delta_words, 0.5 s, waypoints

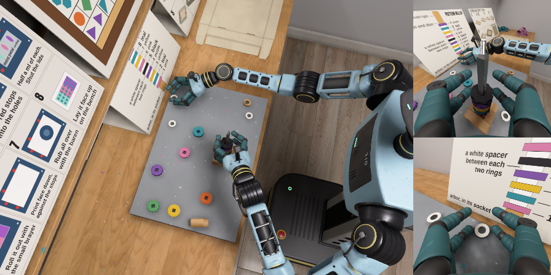R -114 1214 669, -90 37 -24, -26 0 97, 33, tips 19 -25 131, 19 25 131, -19 25 131, -19 -25 131. L 80 1076 427, -26 37 89, 96 0 28, 34, tips 19 25 131, 19 -25 131, -19 -27 131, -19 27 131. Base. Camera 1264, 1 93 38, 100 -1 0

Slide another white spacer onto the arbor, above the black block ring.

R down 3 tipaway 0 close 11t500506500i500494500m500495500r500505500 L down 1 tipaway 0 open 14t500509501i500491500m500508498r500492498 B500500500
